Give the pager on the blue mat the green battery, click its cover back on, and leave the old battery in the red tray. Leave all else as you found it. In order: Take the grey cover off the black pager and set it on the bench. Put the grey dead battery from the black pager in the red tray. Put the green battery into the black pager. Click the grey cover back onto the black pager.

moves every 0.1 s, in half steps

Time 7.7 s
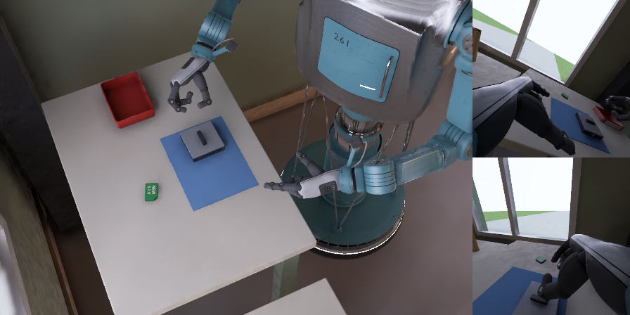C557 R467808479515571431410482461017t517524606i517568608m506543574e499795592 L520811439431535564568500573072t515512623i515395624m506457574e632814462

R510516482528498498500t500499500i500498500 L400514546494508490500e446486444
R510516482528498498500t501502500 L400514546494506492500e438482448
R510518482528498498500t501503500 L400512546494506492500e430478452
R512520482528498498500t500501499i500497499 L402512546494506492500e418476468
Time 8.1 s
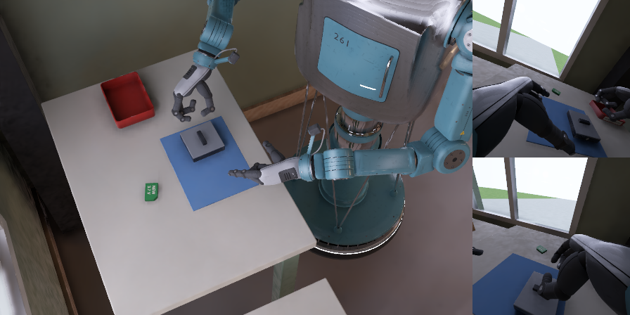C557 R469812476517583447410491457014t517526606i517567608m506543574e490795583 L499813449437541566572499569072t515512623i515395624m506457574e619810451

R512526480526498498500t500505498i501493497m500500497 L404514544494506490500e410480494
R510534480522500498500t500501500i500499500m500501500 L414522542496504492500e416484514
R510538482518500500500t500501501i500502501m500500501 L430530540496504494500
R510540484512500500500 L450540534
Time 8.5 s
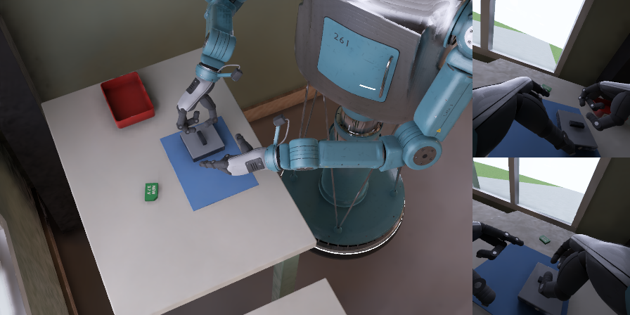C557 R471819472518590460410499456012t517527606i518566608m506543574e486798573 L483819457442547567575498567072t515512623i515395624m506457574e602806452

R510538484506500500500 L464548528e470490502
R506536488 L476546522e482488488
R504528490 L484534514e488488486
R502516496 L492520508e492494494
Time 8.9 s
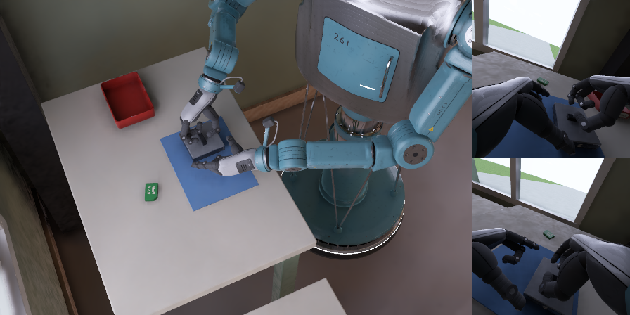C557 R472826470518591462410500457012t517527607i518566608m506543574e489801570 L478827462442547566574498567072t515512623i515395624m506457574e597804451

R502506500 Le498498498
hold
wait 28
R500502500 L498502502
R498506502 L496504504e496496496
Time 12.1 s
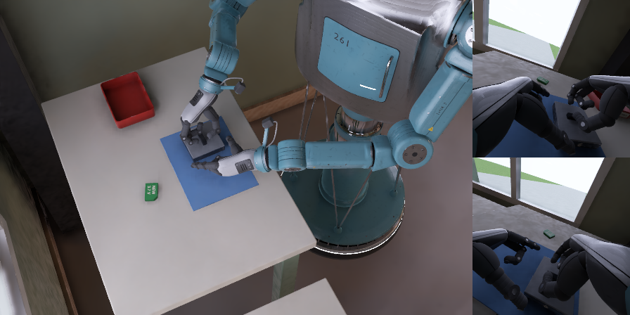C557 R472826470518591462410499457012t517527607i518566608m506543574e489801571 L478828462441547566574498567072t515512623i515395624m506457574e597804451

R498510502 L496506506e496494492
R498512502 L496508506e496494492
R498512502 L496508506e494496494
R498512502 L494508506e494494494
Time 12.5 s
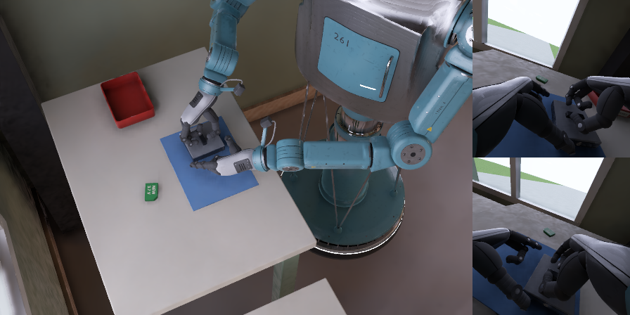C557 R472828470518591462410500457012t517527607i518566608m506543574e490801571 L477829463441547566574498567072t515512623i515395624m506457574e596803450

R498510500 L494506504e494494494
R500512500 L494506506e494494496
R500512500 L496506506e494496496
R500510500 L496506506e494494496
